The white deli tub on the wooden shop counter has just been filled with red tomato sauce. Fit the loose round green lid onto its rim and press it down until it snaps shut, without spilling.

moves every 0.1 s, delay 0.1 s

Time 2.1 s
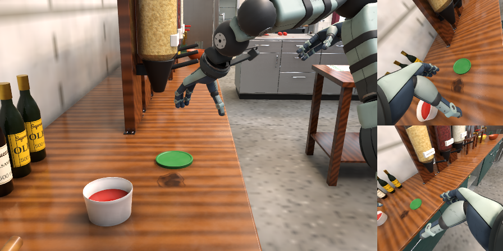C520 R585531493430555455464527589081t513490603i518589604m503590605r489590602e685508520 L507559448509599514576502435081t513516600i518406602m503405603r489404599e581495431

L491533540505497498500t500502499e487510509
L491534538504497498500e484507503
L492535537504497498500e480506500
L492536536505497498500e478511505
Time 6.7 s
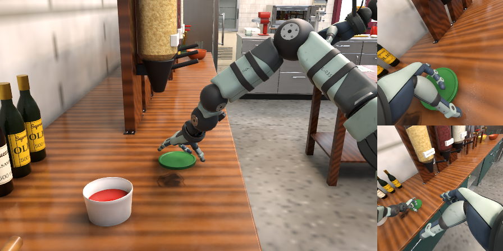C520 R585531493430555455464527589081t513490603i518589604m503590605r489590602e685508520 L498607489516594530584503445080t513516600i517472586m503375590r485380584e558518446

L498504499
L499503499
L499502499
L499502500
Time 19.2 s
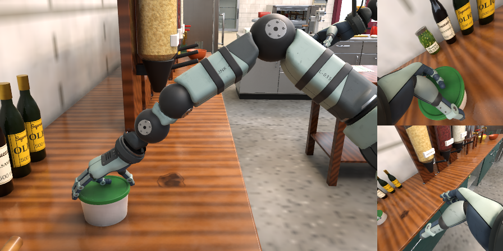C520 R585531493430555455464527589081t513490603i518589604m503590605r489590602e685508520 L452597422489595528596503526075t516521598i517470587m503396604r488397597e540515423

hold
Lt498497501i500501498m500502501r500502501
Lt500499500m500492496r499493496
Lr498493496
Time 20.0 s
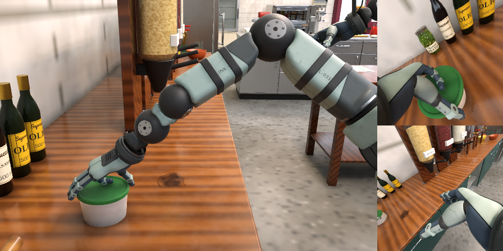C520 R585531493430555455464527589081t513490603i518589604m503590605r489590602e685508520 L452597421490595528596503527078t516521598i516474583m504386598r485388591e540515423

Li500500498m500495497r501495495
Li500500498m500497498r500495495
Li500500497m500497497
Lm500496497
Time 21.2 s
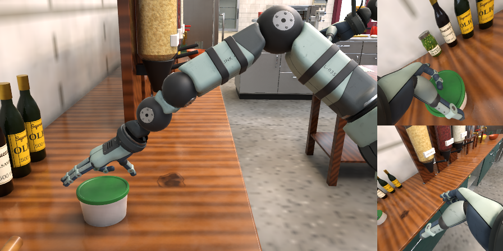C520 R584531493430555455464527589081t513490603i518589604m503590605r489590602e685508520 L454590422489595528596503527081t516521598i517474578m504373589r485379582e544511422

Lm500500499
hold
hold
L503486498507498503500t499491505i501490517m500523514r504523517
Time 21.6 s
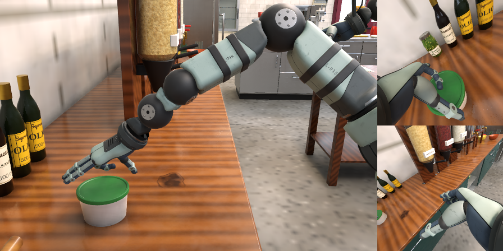C520 R584531493430555455464527589081t513490603i518589604m503590605r489590602e685508520 L454589422490595528596503527081t516521598i517474578m504374588r485378582e544510422

L506473497514495506500t498492504i501450529m500534516r505529518
L510469495516494506500t499498500i501438520m500524510r504520511
L514471495516495506500t498505496i500446503m500506499r501502499
L517474495516495507500t498509494i499468491m500494494r500493495
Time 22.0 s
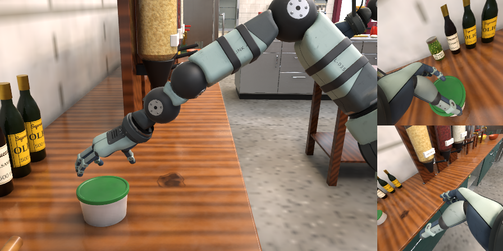C520 R584531493430555455464527589081t513490603i518589604m503590605r489590602e685508520 L456580421481589543594504533081t514514602i519433607m504402603r489403599e548504417

L519475494517494507500t497511493i500478489m500491492r500491494e518483486
L521478494516495507500t500511492i500483489m500490492r500492493
L523481494515495506500i500488492m500492494r500492493
L520485494512496505500t501504496i500494495e514491493
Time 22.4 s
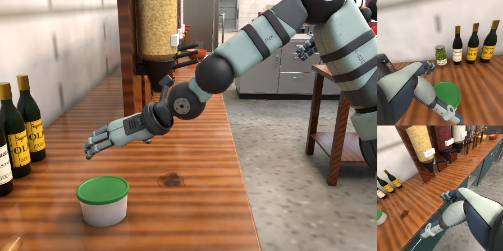C520 R584531493430555455464527589081t513490603i518589604m503590605r489590602e685508520 L463569420468573561591505541081t512526594i518396594m504394595r489394592e557496409

L515490495509497504500t500502497e509496503
L509495498e503499504
L503499500502500500500e500500502
hold
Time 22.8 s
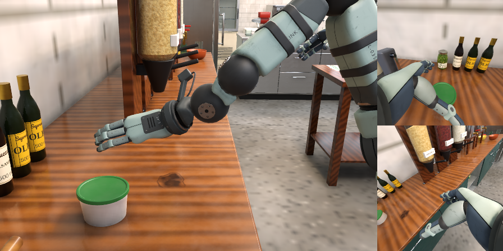C520 R585531493430555455464527589081t513490603i518589604m503590605r489590602e685508520 L470564418461562569589504546081t513531589i518390590m504389591r489389588e561493408

L501500499500500500500
hold
L501499499
hold
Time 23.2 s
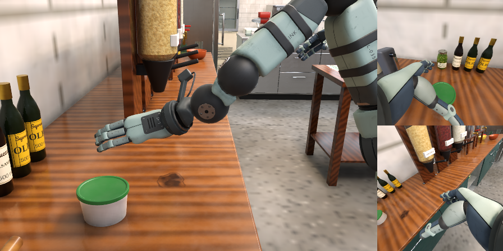C520 R584531493430555455464527589081t513490603i518589604m503590605r489590602e685508520 L469564418462561569589503546081t512531588i518390589m504389591r489389588e561493408

hold
hold
hold
hold
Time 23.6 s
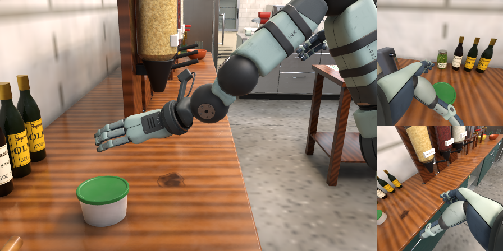C520 R584531493430555455464527589081t513490603i518589604m503590605r489590602e685508520 L469564418462561569589503546081t512531588i518390589m504389591r489389588e561493408

hold
hold
hold
hold
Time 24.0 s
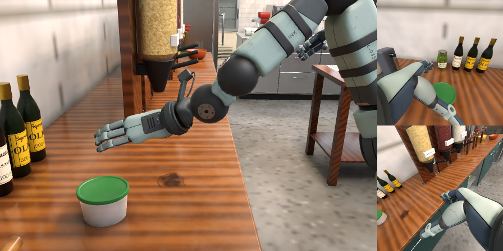C520 R584531493430555455464527589081t513490603i518589604m503590605r489590602e685508520 L469564418462561569589503546081t512531588i518390589m504389591r489389588e561493408

done
